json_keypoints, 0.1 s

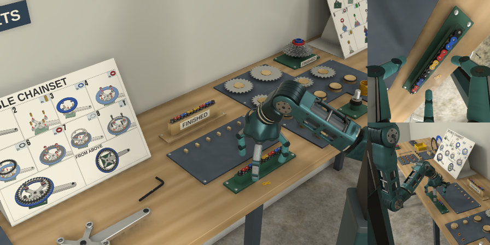R 199 272 35, 0 0 -100, -67 -74 0, 106, tips 0 -61 152, 53 31 153, -53 31 153. Base. Camera -808 364 843, 82 9 -56, 9 -100 -3
{"arm": {"points": [199.2, 271.7, 154.8, 241.3, 318.2, 34.6, 156.2, 225.0, 34.9], "thumb": [0.0, -61.3, 152.5], "index": [53.2, 30.7, 152.7], "middle": [-53.3, 30.8, 152.5]}, "base": [0.0, 0.0, 0.000]}

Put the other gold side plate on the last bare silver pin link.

{"arm": {"points": [199.2, 271.7, 172.9, 241.7, 317.8, 52.7, 155.8, 225.5, 53.1], "thumb": [0.0, -60.7, 151.9], "index": [54.1, 31.4, 152.8], "middle": [-53.6, 31.2, 152.0]}, "base": [-0.3, 0.0, -0.001]}
